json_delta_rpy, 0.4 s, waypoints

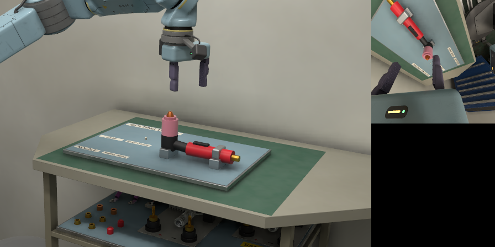R 418 -443 195, 1 0 -100, -93 37 0, 72. Camera -591 -971 443, 86 43 -28, 45 -89 4

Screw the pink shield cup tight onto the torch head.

{"done": true}
